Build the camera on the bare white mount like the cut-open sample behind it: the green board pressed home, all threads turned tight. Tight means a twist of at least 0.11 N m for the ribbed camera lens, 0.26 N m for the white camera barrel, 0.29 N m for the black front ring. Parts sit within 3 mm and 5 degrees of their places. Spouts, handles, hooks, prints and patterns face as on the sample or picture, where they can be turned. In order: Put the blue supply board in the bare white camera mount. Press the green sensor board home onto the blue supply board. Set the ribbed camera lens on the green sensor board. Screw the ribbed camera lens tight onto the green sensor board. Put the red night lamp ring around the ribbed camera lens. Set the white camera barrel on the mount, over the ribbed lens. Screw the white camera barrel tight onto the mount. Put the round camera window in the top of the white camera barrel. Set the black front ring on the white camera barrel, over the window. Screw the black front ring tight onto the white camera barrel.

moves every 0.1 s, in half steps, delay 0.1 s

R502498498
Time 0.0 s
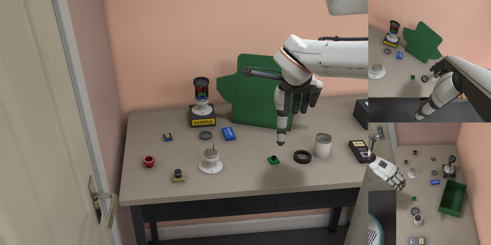C534 R565648463499600500539500592136t521485675i530648677m506649678r482650673l460647646e608562344

Ri499500500m500498500
Ri497500500m500473498r500485502l500497502
Ri494500500m501437479r501441491l502469509
Ri493500499m502422446r502416458l509424494
Rm503443439r503428424l511413455
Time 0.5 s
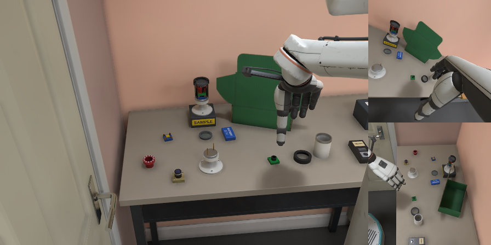C534 R565648463500600500539500592119t521485675i525648677m506602667r483609671l461628653e608562344

Rm502476456r501466433l506444432
Rr501494464l502483451
Rm500498491l501501480
Rm500500493r501500497l500502494
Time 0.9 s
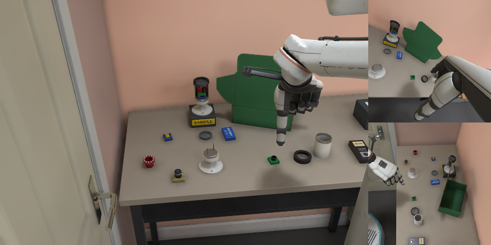C534 R565648463500600500539500592097t521484675i522643678m509562612r485557596l469554591e608562344

Rl501502495 B502503500
B508511500
Rl501500498 B516522500
Rr500501500 B523533500
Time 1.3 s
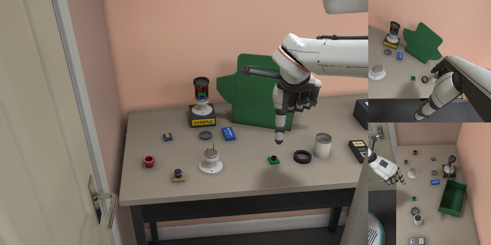C534 R563647465499600500539500592097t521484675i522643678m509562606r486556594l470556585e607562346

B529542500
B532547500
B535550499
B536552499
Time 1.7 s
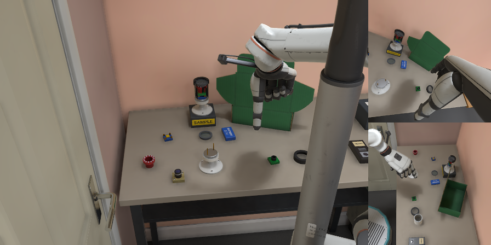C534 R551648485499600500539500592097t521484675i522643678m509562606r486557594l470555585e596562363

B534550500
B530544500
B525537500
B520529500
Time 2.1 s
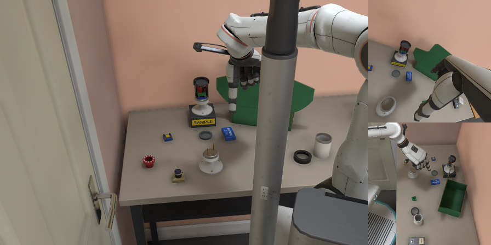C534 R537648506500600500539500592097t521484675i522643678m509562606r486557594l470555585e581562385

B513518500
B505507500
hold
hold
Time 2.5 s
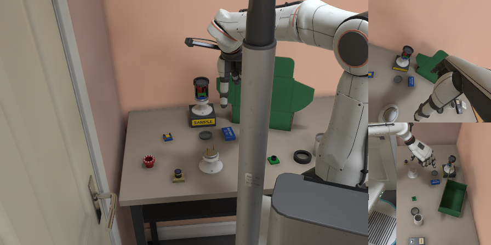C534 R533648513500600500539501592097t521484675i522643678m509562606r486557594l470555585e576562394

hold
hold
hold
hold
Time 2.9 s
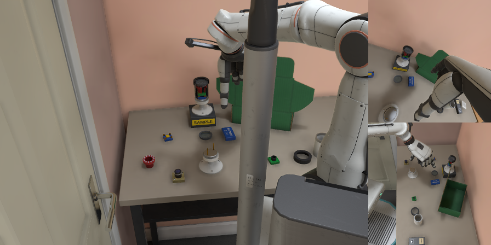C534 R533648513500600500539500592097t521484675i522643678m509562606r486557594l470555585e576562394

R502500498
R502506498e500508500
R502520498e500522500
R502536498e500536500
R502548498e500542502
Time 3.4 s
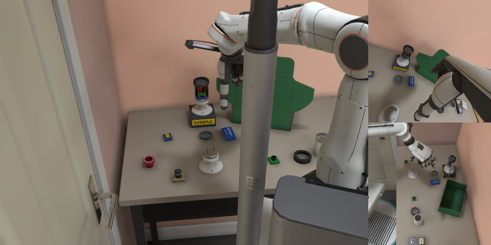C534 R533650513500600500539500592097t521484675i522643678m509562606r486557594l470555585e576564394

R502550498e500542502
R502546498e500540502
R502540498e500540500
R502536500e500540500
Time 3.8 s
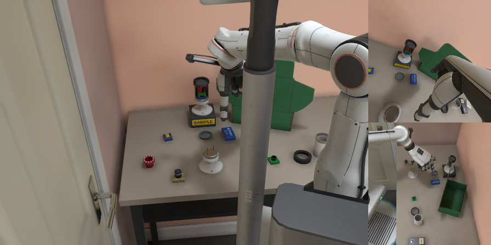C534 R533661513500600500539500592097t521484675i522643678m509562606r486557594l470555585e575573394

R502534500e500540500
R502536498e500540500
R502538498e500540500
R502534498e500540498
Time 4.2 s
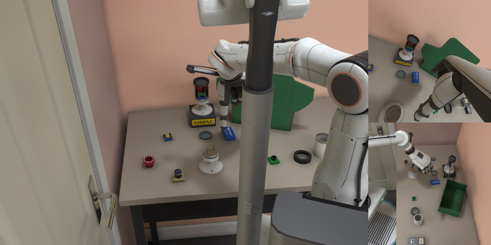C534 R533669513500600500539500592097t521484675i522643678m509562606r486557594l470555585e575581394

R502520498e502534496
R502504498
hold
hold
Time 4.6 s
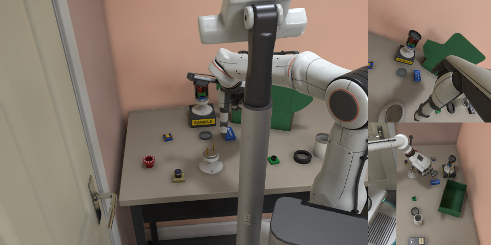C534 R533674513500600500539500592097t521484675i522643678m509562606r486557594l470555585e576588394

hold
hold
R500500500t500505501i499497500
R498500502t500510501i499491500
R492502504500498500500t500514501i500492500
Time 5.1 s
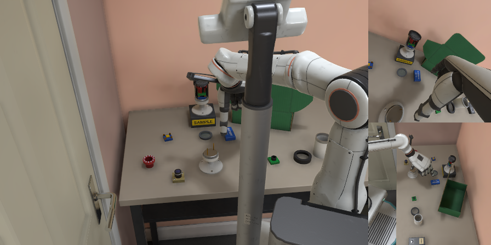C534 R532674513499600500539500592095t521485676i522641678m509562606r486557594l470555585e576588394

R488504505t500513500i500494498
R482506507500496500500t500512500i500493499
R477506509500494500500t500513500i500489500
R471508512500494500500t500513500i500487500
